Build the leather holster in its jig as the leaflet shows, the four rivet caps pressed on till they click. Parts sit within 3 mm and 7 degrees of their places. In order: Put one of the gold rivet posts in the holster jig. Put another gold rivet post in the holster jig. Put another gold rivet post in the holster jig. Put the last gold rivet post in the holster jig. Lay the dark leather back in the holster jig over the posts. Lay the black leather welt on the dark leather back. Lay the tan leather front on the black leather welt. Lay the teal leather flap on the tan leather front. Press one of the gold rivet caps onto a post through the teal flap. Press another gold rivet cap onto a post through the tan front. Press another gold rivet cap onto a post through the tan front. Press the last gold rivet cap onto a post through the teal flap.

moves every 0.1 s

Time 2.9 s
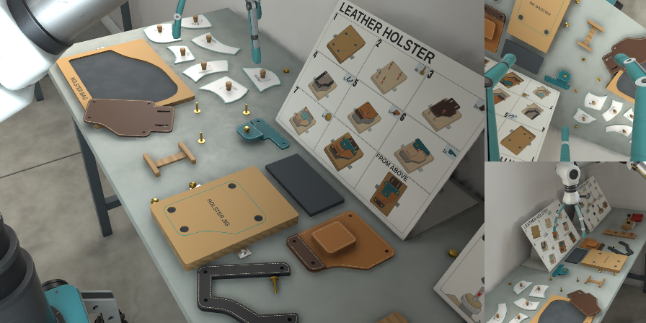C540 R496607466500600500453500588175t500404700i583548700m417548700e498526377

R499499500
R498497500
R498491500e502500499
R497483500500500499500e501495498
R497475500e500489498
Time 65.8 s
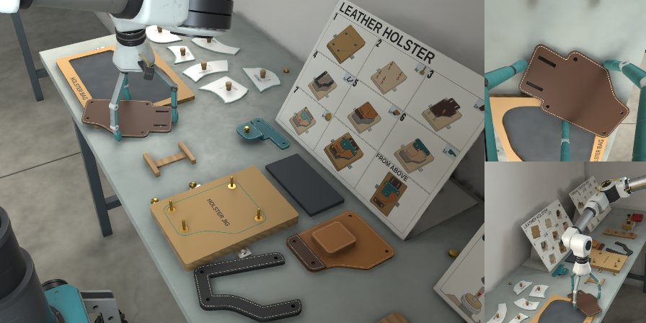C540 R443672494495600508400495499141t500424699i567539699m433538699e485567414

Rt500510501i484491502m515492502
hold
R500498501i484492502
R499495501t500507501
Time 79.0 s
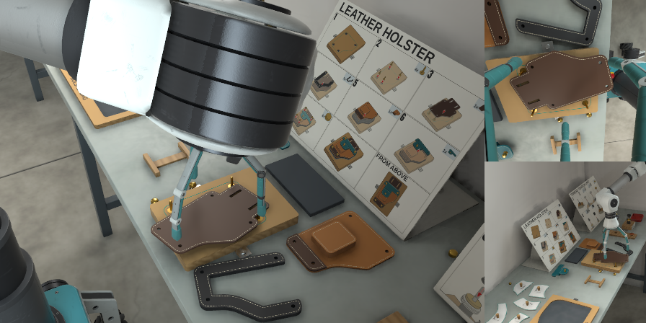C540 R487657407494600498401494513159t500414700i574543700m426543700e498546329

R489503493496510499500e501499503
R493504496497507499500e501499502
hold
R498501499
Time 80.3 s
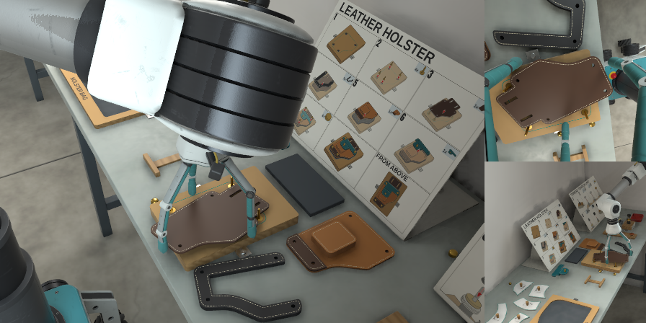C540 R484665405494600494403496525159t500414700i574543700m426543700e498549333

R498508500
R499505500
hold
hold
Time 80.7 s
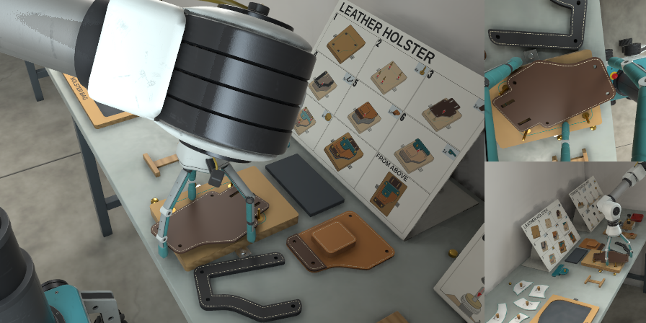C540 R484667405494600494403496524158t500414700i574543700m426543700e498550333

hold
Rt500502500i498499500m501499500
Rt500504500i496498500m503497500
Rt500504500
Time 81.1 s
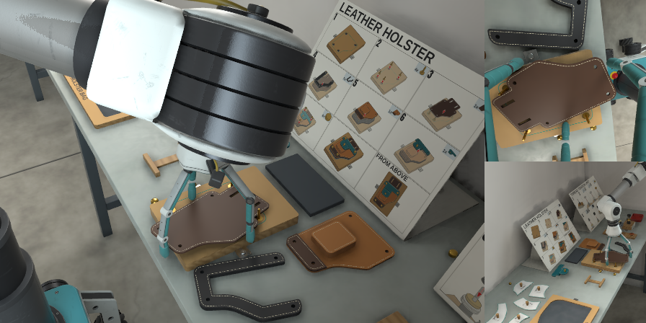C540 R484667405494600495403496524154t500417700i571541700m427543699e498550333

Rt500504500i497498500m504497500
Rt500504500i497498500m505497501
Rt500504500i497498500m505496501
Rt500504500i497498500m505496501
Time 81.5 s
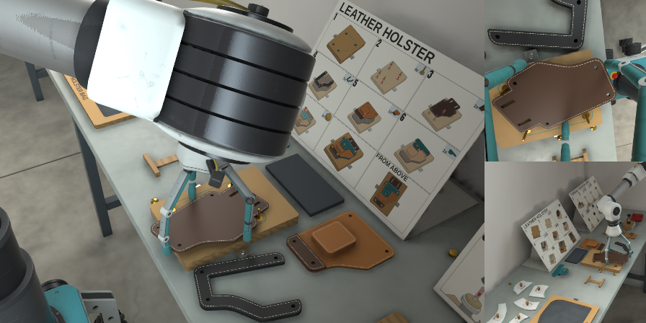C540 R484667405494600495403496524146t500422700i567539700m428542699e498550333

Rt500504500i496498500
Rt500504500m505496501
Rt500504500i496498500m505497501
Rt500499500i501500500m505497501
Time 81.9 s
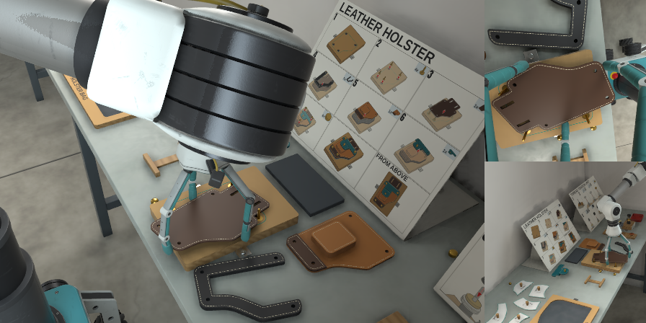C540 R484667405494600495403496524141t500426700i564538700m430541699e498550333

Rm506497501
hold
Rm506496501
Rt500501500i499499500m503498501
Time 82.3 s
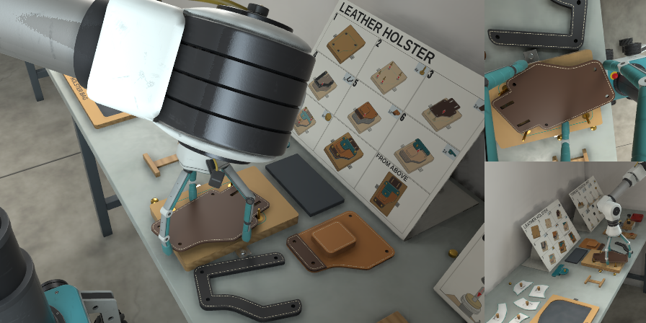C540 R484667405494600495403496525142t500423700i566538700m432540699e498550333

Rt500506501i493496501m509495502
Rt500511501i487492501m514491502
Ri487493501m516490502
Rt500510501i488493501m517490502
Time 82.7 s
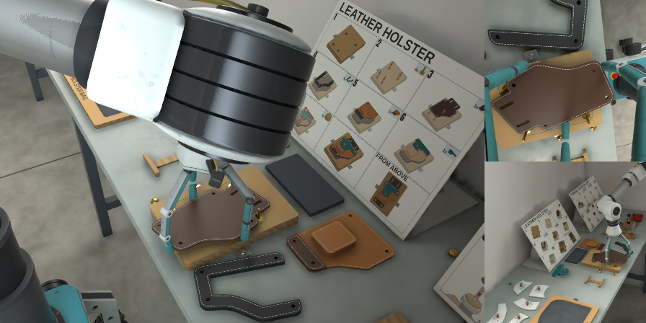C540 R484667405495600495403496525137t500426700i562536700m433540699e498550333

R498498500t500510501m515490502
R498495500
R498490500
R498486501
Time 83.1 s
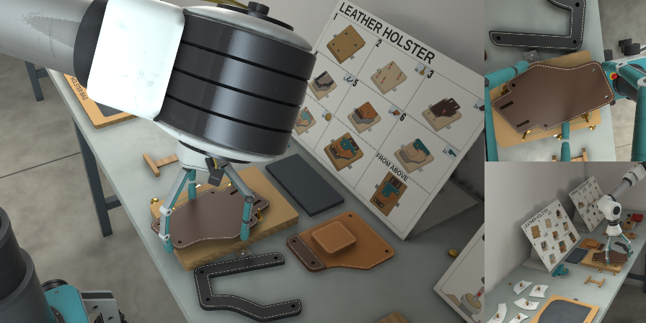C540 R484666404495600494403496525136t500426700i562536700m433540699e498550332

R498482501
R498481501
R498483500
R498487500
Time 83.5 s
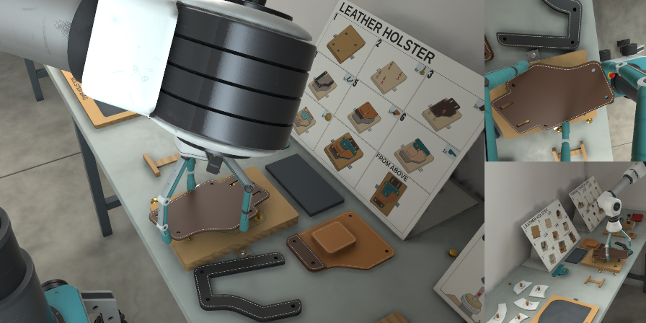C540 R484660404495600494403496525136t500426700i562536700m433540699e498547331

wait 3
Rm515489502
hold
hold
R497496505500501500500
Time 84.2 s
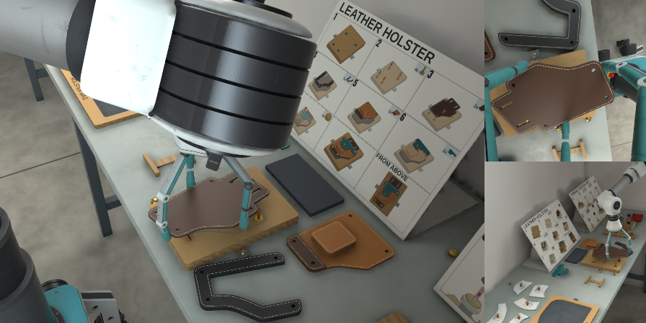C540 R484659404495600494403496525136t500426700i562536700m433539699e498547330

R493494511e504496508
R486493524501503499500
R479493536501505498500
R473495547501507498500
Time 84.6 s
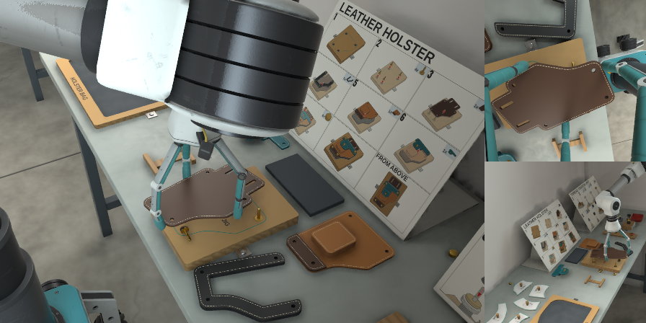C540 R480657411495600495404497527136t500426700i562536700m433539699e500546337

R468496554501507498500t499510501m514488502
R466498557501508498500e509510559
R466499558502508497500
R466500558502508497500
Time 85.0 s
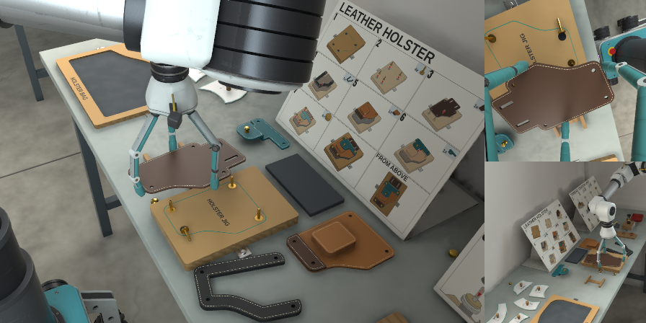C540 R470657430497600496407499536136t500426700i562536700m433539699e504550358

R466503557503508498500
R467510555503508498500e493518558
R471517550502507498500e490520553
R477524538502506498500e489521542
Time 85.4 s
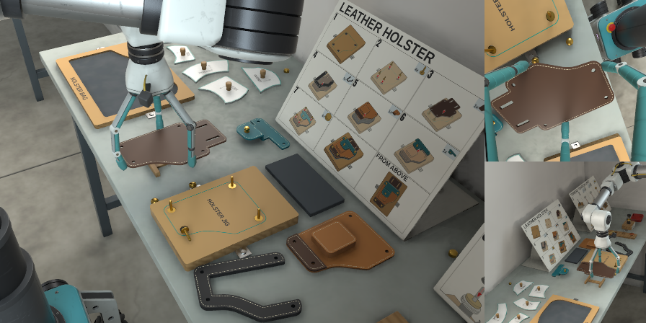C540 R459660449500600498411500545136t500426700i562536700m433539699e502556379

R484526525502505499500
R491524512502504499500t499510501i491494501m514490502
R496519505
R498514502
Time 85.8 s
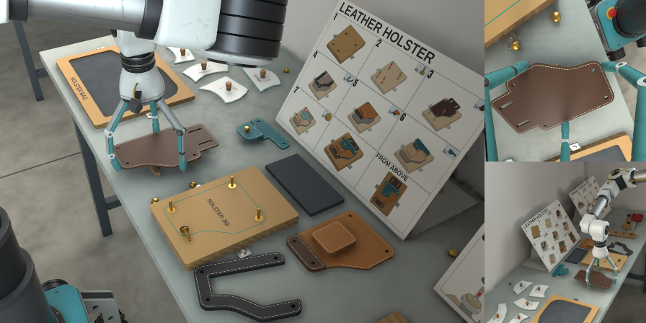C540 R455668455500600500413501549136t500426700i562536700m433539699e499562386

R499510500
R499506500t499511501i491495501m515489502
R499503500
hold
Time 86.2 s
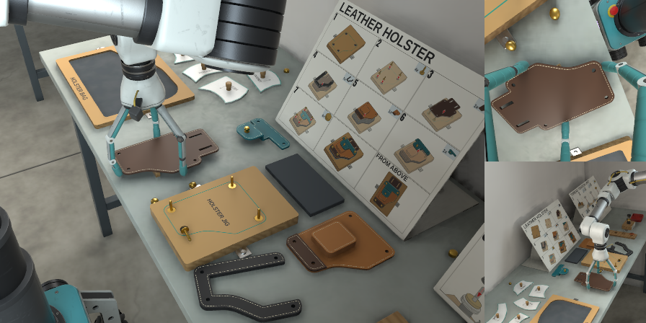C540 R455671455501600500413500549136t500426700i562536700m433539699e498564386

R499500500t499510501m514489502
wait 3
Rt499508501i494496501m510492502
Rt500503500i498499500m503497500
Rt500499500i501500500m499500500
Rt500499500i501501500m499501500
Rt500498500i501501500m499501500
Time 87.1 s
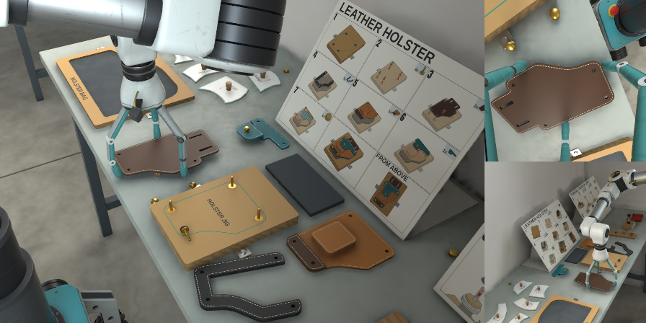C540 R456672455501600500413500549141t500424699i564537700m431541699e498564386

Rt500498500i502501500m499501500
Rt500494500i506503500m496502500
Rt500493500i508505500m494503500
Rt500494500i507504500m497501501
hold
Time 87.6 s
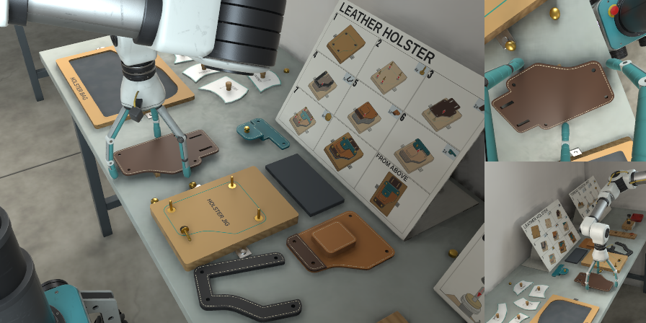C540 R456672455501600500413500549156t500416699i572542700m425543699e498564386

R499498500
R499494500
R499486500t500503500i499499500m502499500
R500473497499497499500t500509500i494496500m507496500
